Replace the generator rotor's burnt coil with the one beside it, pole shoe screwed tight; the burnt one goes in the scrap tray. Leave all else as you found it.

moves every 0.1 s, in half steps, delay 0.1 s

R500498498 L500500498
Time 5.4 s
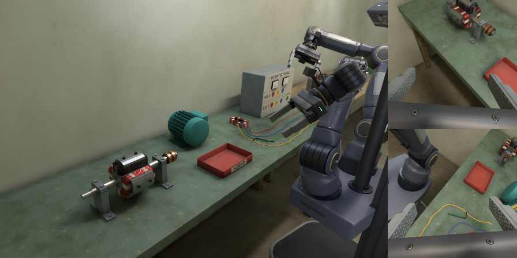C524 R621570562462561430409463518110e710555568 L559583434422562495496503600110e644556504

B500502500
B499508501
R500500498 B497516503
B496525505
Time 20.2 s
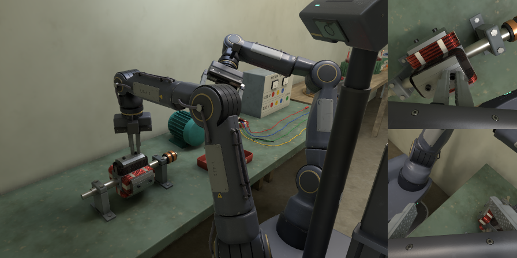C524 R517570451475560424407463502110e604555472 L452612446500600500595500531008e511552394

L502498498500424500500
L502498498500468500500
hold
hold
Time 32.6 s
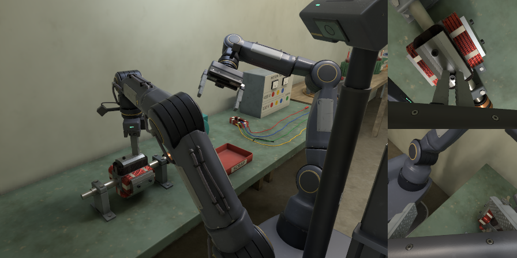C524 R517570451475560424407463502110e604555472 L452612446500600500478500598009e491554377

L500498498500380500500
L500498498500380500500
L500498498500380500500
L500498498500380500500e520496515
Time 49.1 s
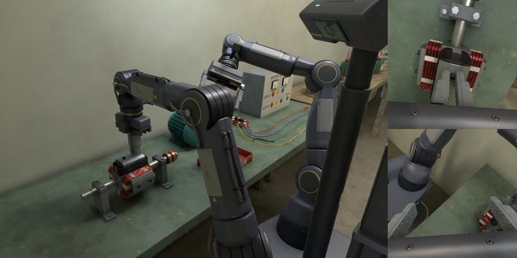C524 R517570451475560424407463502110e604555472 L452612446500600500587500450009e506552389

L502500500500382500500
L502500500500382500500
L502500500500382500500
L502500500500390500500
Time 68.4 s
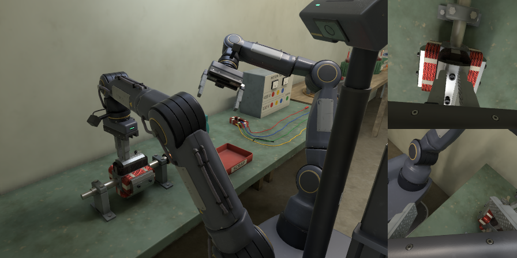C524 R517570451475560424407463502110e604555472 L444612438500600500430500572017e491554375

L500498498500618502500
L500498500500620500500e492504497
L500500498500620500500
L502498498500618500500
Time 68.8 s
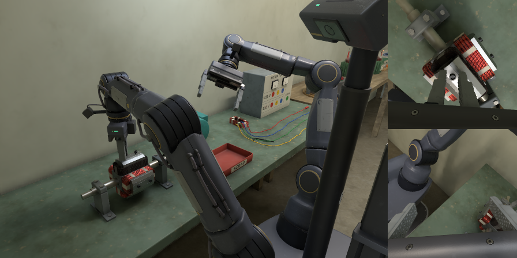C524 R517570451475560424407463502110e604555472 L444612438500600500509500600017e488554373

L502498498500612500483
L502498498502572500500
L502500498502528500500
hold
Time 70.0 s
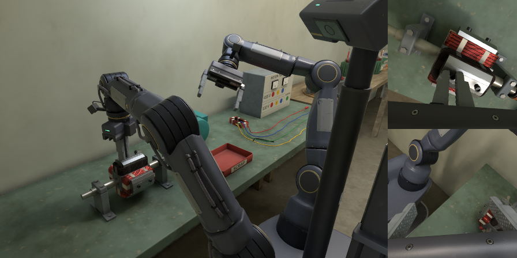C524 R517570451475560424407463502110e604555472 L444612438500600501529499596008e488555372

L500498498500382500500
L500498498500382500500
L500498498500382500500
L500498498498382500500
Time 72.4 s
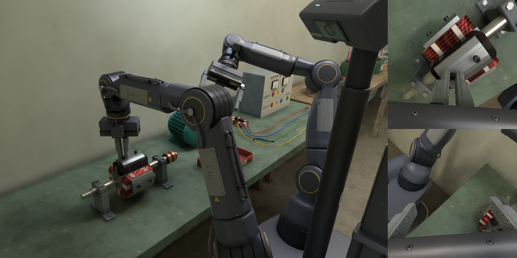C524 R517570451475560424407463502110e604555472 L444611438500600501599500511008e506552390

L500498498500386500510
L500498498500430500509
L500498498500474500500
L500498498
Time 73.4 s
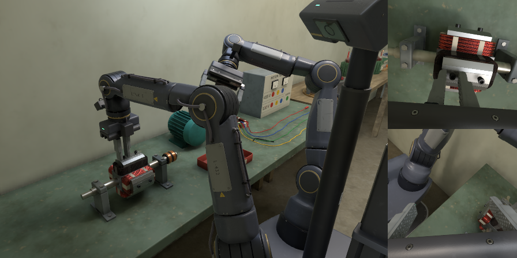C524 R517570451475560424407463502110e604555472 L444611438500600501566499575017e510553396

L502500498500618500500
L502500498500620500500
L502498498500620500500
L500498498500616500500
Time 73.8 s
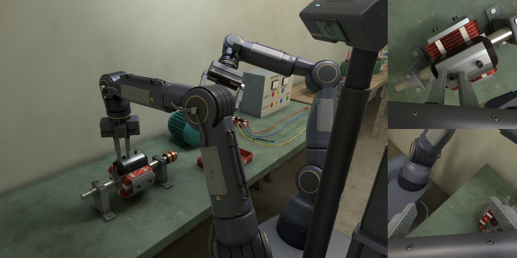C524 R517570451475560424407463502110e604555472 L444611438500600500600500509017e507552390

L500498498500620500500
L500500498500618500500
L502498498500618500500
L502498498500618500500
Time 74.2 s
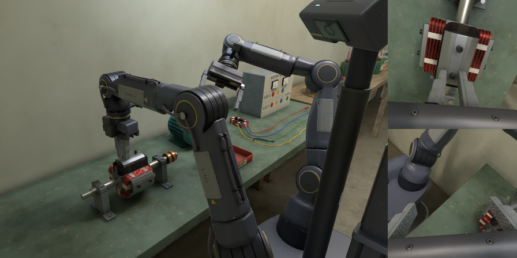C524 R517570451475560424407463502110e604555472 L444611438500600500573500432017e502551385

L500498498502620500500
L500500498502620500500
L500500498500618500500
L502500500500618502500
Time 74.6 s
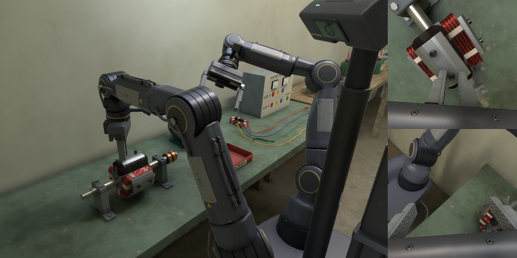C524 R517570451475560424407463502110e604555472 L444611438500600501496501400017e499552381

L502498500500618502500e491502492
L502498498500618500500
L500498498500618500500
L500500498500618500500
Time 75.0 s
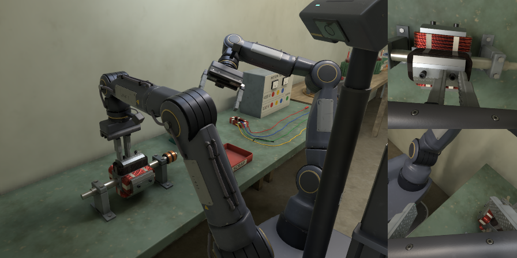C524 R517570451475560424407463502110e604555472 L444611438500600500423500437017e496552379

L502500498500620502500
L502500498500618500500
L502498498500618500500
L500498498500618500500
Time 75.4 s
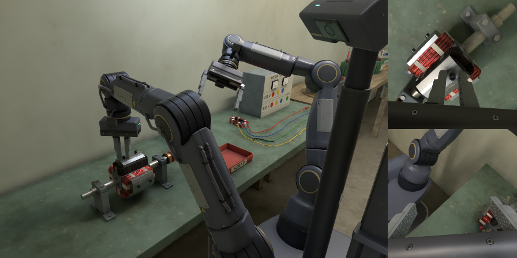C524 R517570451475560424407463502110e604555472 L444612438500600500401500517017e493553376

L502498498500620500500
L500498498500620502500
L500498498502618502500
L500500498502618500500
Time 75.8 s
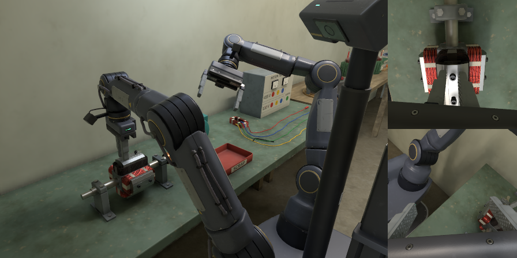C524 R517570451475560424407463502110e604555472 L444611438500600500448500585017e490554374

L502500500500620500500
L502500500500622500500
L502498500500620500500e492504499
L500498498500612500483
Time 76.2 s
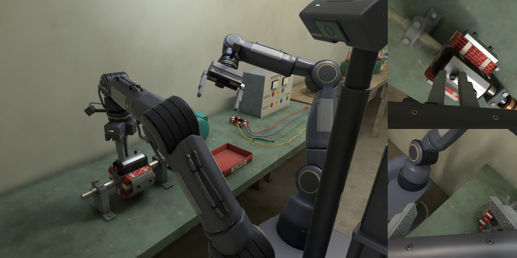C524 R517570451475560424407463502110e604555472 L444612438500600500529500596017e487555372

L502498498500572502500
hold
L502498498500504500500
L502498498500492500500
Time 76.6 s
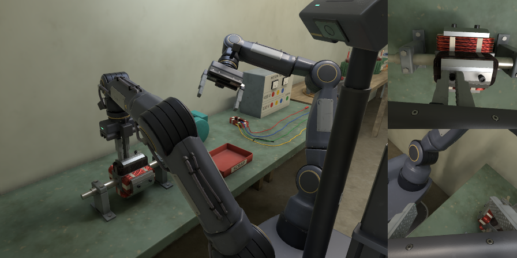C524 R517570451475560424407463502110e604555472 L444612438500600500574500567009e486555372

L502498498500452500500
L502498498500410500500
L502498498500386498500
L502498498500382500500
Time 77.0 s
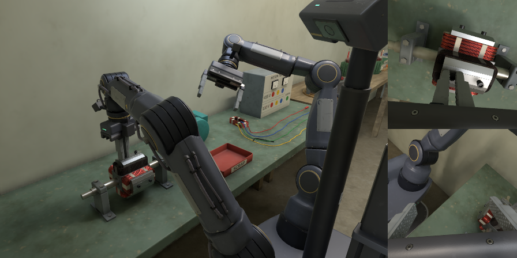C524 R517570451475560424407463502110e604555472 L444612438500600500549500587008e487555372

L502498498500382500500
L502498498500382500500
L502498498500380500500
L502498498500382500500
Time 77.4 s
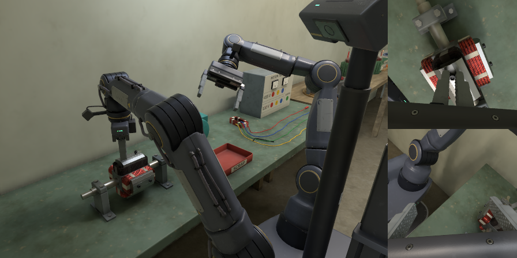C524 R517570451475560424407463502110e604555472 L444612438500600500467500594008e490554374

L502498498500380500500
L502498498500382500500
L502498498500380500500
L500498498500382498500e516496515
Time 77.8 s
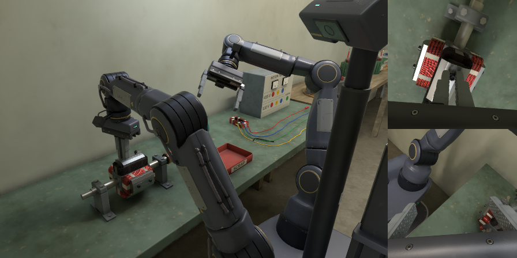C524 R517570451475560424407463502110e604555472 L444611438500600500407500537008e492553376

L500498498500380500500
L500498498500380500500
L500498498500382500500
L500498498500382500500
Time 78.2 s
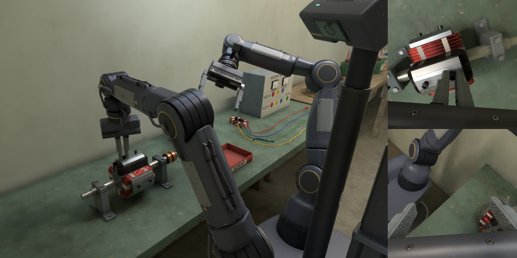C524 R517570451475560424407463502110e604555472 L444611438500600500411500454008e495552378

L500498498500380500500
L500498498500378500500
L500498498500380500500
L500498498500380500500
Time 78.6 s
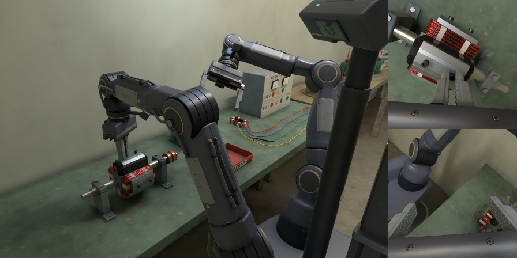C524 R517570451475560424407463502110e604555472 L444611438500600500476500403008e498552381

L500498498500382500500e521500522
L500498498500382500500
L500498498500380500500
L500498498500380500500
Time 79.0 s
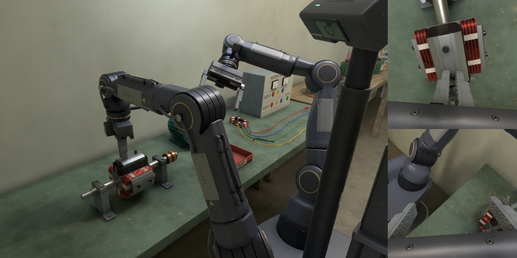C524 R517570451475560424407463502110e604555472 L444611438500600501557500418008e502551384

L500498498500380500500
L500498498500380500500
L500498498500380500500
L500498498500382500500
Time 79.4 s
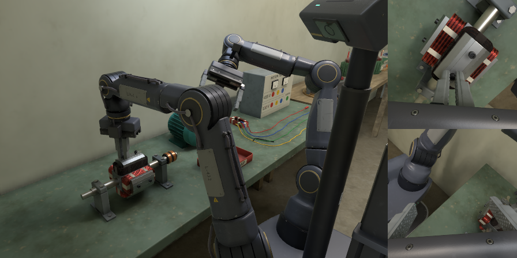C524 R517570451475560424407463502110e604555472 L444611438500600501599500489008e505552389

L500498498500380500500
L500498498500388500510e526512541
L500498498500428500509
L500498498498472500500
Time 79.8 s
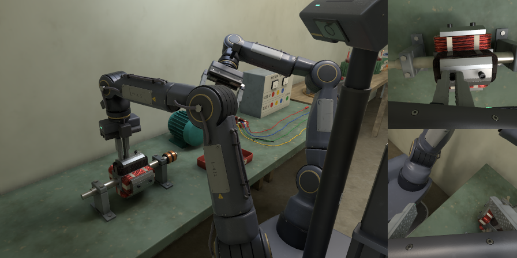C524 R517570451475560424407463502110e604555472 L444611438500600501575499566008e510553395

hold
L502498498500500500500
hold
hold
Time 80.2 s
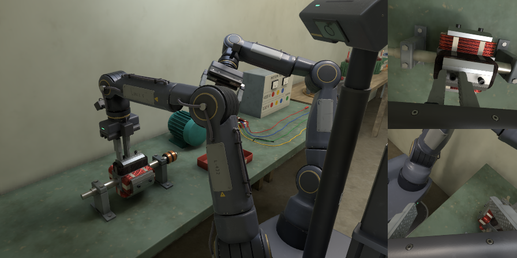C524 R517570451475560424407463502110e604555472 L444611438500600500566500575017e511554396

hold
L500500498500548500500
L500500498500594500500
L500498498500618500500
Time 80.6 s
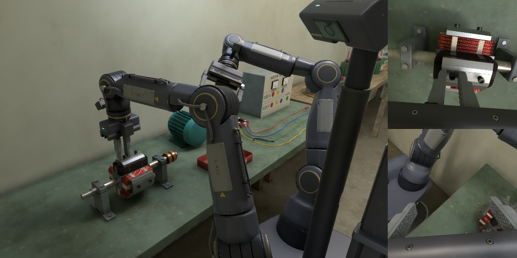C524 R517570451475560424407463502110e604555472 L444611438500600500574500567017e510553396

L500498498500620500500
L502498498500620500500
L502498498502620500500
L502500498502622500500
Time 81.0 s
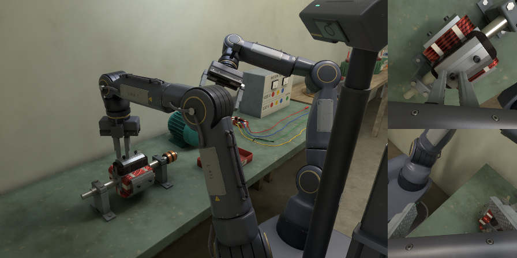C524 R517570451475560424407463502110e604555472 L444611438500600500600500490017e506552390

L500500498500620500500
L500500498500620502500
L500498498500618500500
L502498498500620500500e486500487
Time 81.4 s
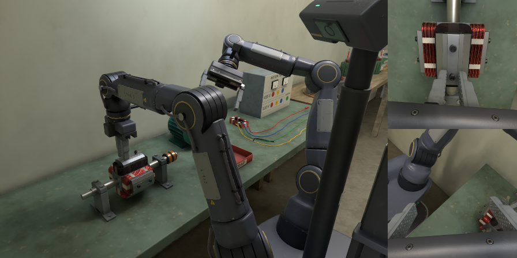C524 R517570451475560424407463502110e604555472 L444611438500600500557500418017e502552384

L502498500500620500500
L502498498500620500500
L500500498500620500500
L500500498500618500500
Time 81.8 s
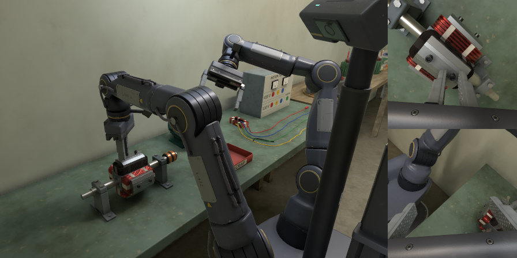C524 R517570451475560424407463502110e604555472 L444611438500600500476500403017e499552381

L502500498500618500500
L502498498500620500500
L502498498500618500500
L500498498500618500500
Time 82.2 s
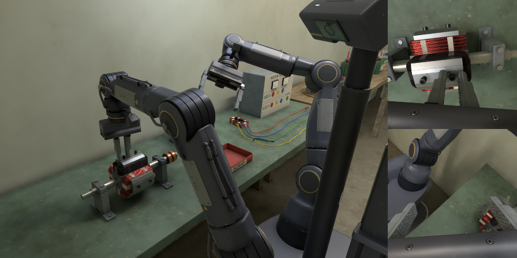C524 R517570451475560424407463502110e604555472 L444611438500600500411500455017e495552378

L500500498502620500500
L500500498502620500500
L502498498500618502500e493502495
L502498500500618502500
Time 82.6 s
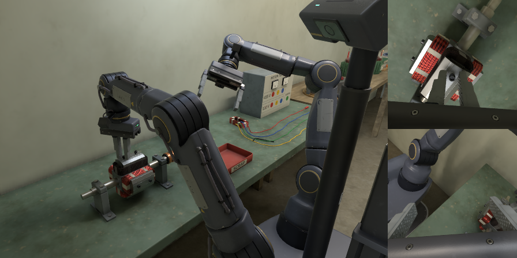C524 R517570451475560424407463502110e604555472 L444612438500600501407500537017e492553376

L502498500500620500500
L500500498500618500500
L500500498500618500500
L502498498500618500500
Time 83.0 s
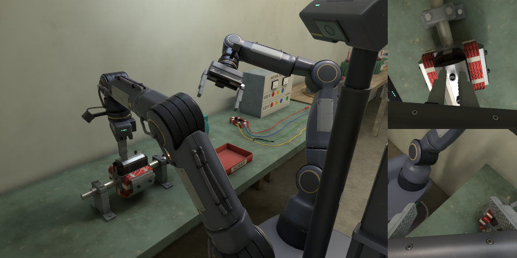C524 R517570451475560424407463502110e604555472 L444612438500600500467500595017e490554374

L502498498502618500500
L502498498502618500500
L500500498500610500483
L500500500500572502500
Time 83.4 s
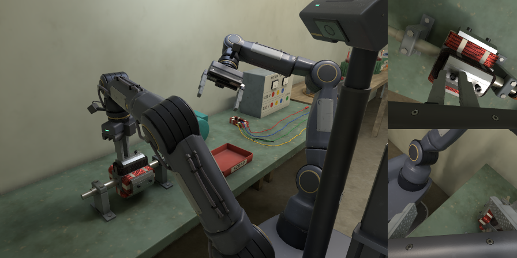C524 R517570451475560424407463502110e604555472 L444611438500600501549499587017e487555372

hold
hold
L502498498500492500500
L502498498500454500500
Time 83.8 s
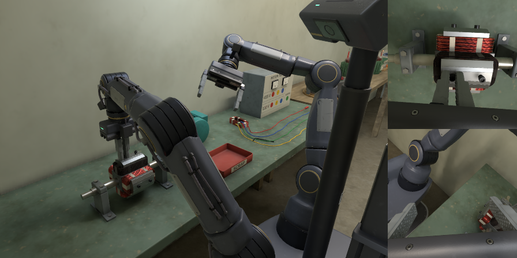C524 R517570451475560424407463502110e604555472 L444612438500600500574500567009e486555372

L502498498500410500500
L502498498500386500500
L502498498500382498500
L502498498500382498500e516494513
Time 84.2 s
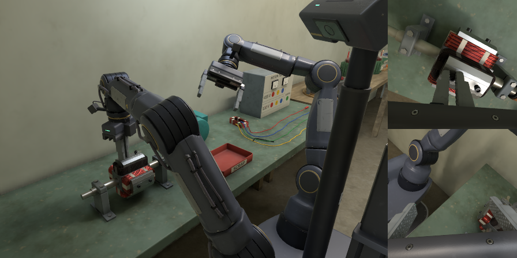C524 R517570451475560424407463502110e604555472 L444612438500600500529500596008e488555372

L502498498500380500500
L502498498500382500500
L502498498500380500500
L502498498500382500500
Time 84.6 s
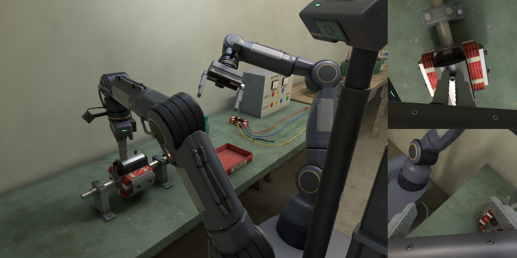C524 R517570451475560424407463502110e604555472 L444612438500600501447499585008e491553374

L502498498500380500500
L502498498500380498500
L502498498500380498500
L502498498500380500500
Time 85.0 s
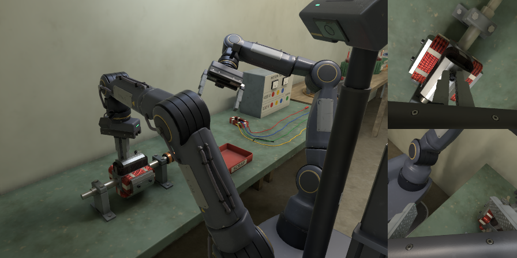C524 R517570451475560424407463502110e604555472 L444612438500600500401500517008e493553376

L500498498500382500500
L500498498500380500500e517498519
L500498498500380500500
L500498498500380500500
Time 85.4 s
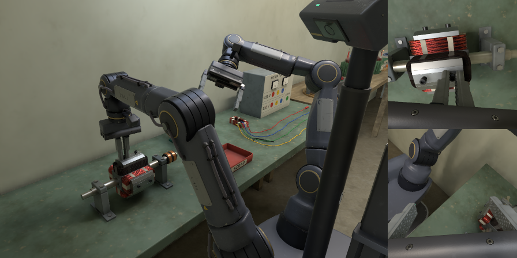C524 R517570451475560424407463502110e604555472 L444612438500600500422500437008e496552379

L500498498500382500500
L500498498500382500500
L500498498500382500500
L500498498500380500500
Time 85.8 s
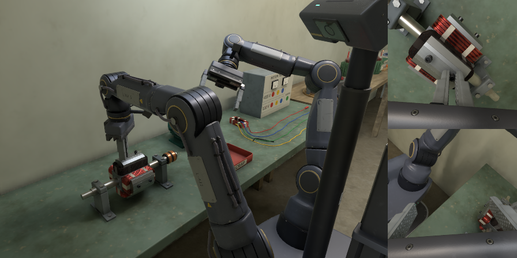C524 R517570451475560424407463502110e604555472 L444612438500600500496500400008e499552382

L500498498500382500500
L500498498500382500500e520500524
L500498498500380500500
L500500498500384500500
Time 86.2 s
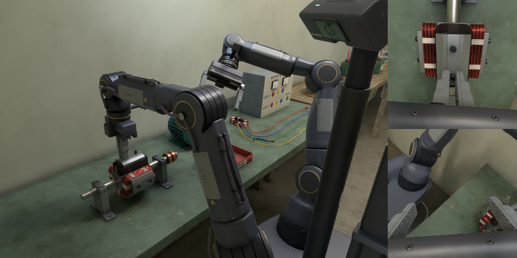C524 R517570451475560424407463502110e604555472 L444612438500600500574500433008e503551386

L500500498500384500500
L500500498500380500500
L500500498500382500500
L501500496500380500500
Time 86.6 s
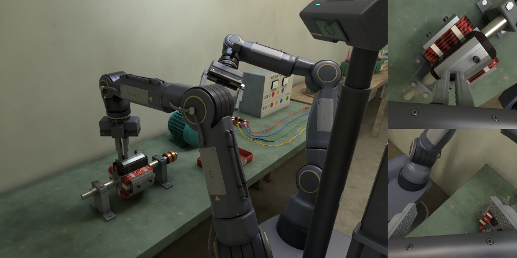C524 R517570451475560424407463502110e604554472 L444611438500600501599500510008e507552391

L501500496500390500500e523510534
L502500498500428500500
L502500498
hold
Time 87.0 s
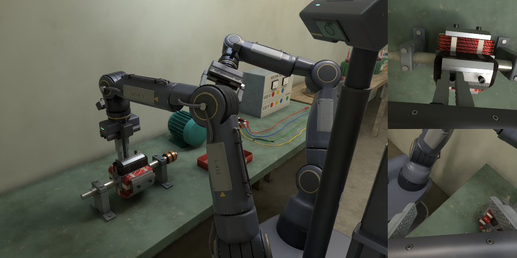C524 R517570451475560424407463502110e604555472 L444611438500600501567500574008e511553396

hold
L500500498500500500512
hold
hold
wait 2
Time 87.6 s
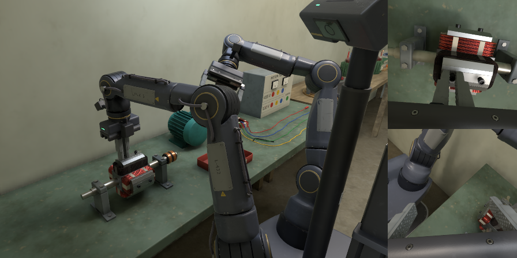C524 R517570451475560424407463502110e604555472 L444611438500600501566500575009e511553396

L502498498
L502488498
L502472498
L504466501505500505540
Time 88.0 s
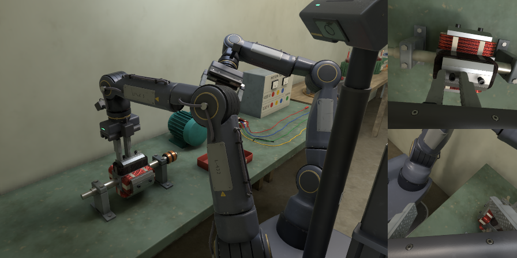C524 R517570451475560424407463502110e604555472 L444611438500600500566500575020e511553396

L505476505514502514540e531488483
L505486507521504522540e554484481
L505492509524504526540e566484481
L505494507526504527540e570486481
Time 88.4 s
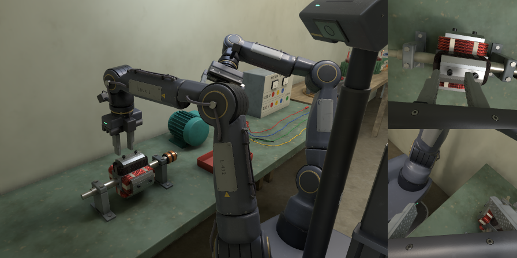C524 R517570451475560424407463502110e604555472 L445606439491599509567499574043e517551393

L507496509528504529540e574492484
L505496509528504529540e566494479
L507496509526504529540
L507494505524504526537
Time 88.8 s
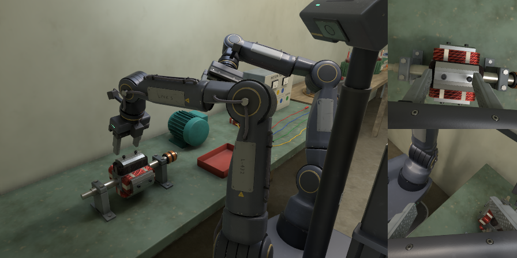C524 R517570451475560424407463502110e604555472 L446605441472592528569499572067e532549389

L507494505522504524500
L504496503517502517500
L502498500
hold
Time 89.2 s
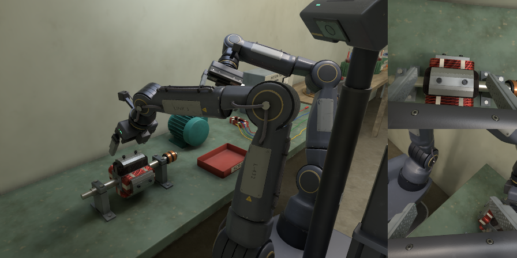C524 R517570451475560424407463502110e604555472 L447604443459581542571500570104e539547380

hold
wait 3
L500510500
L502520500500500502500
L502530500
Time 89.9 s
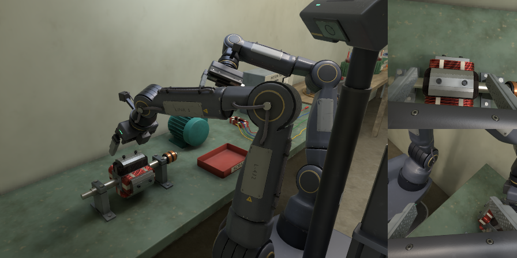C524 R517570451475560424407463502110e604555472 L447605443458580543571500570104e539547380

L502530498
L500530498
L500524498502500500500
L500512498
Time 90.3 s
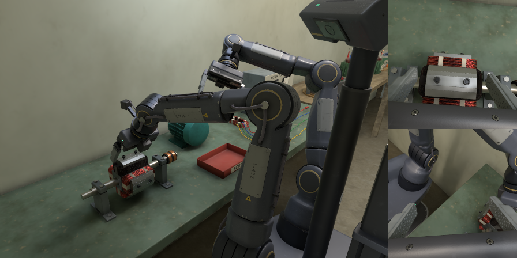C524 R517570451475560424407463502110e604555472 L447612443457580543571500570104e539547381

L502504498
hold
L500498498500500500460
L500498498500500500460
L500498498500500500460
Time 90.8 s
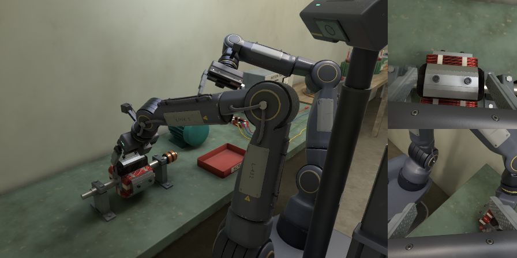C524 R517570451475560424407463502110e604555472 L447613443457579543571500570104e538547381

L502498498500500500460
L500498498500500500460
L500498498500500500490
L500498498500500500490
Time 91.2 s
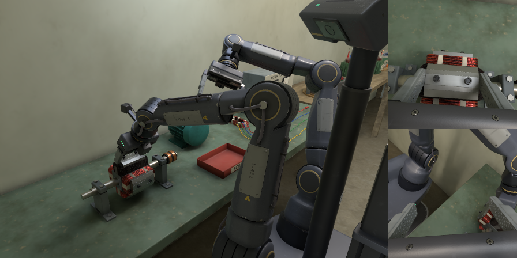C524 R517570451475560424407463502110e604555472 L447613443457580543571500570080e538547381

L500498498500500500490
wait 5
L502494498
L502490500
L500486500
L500486498
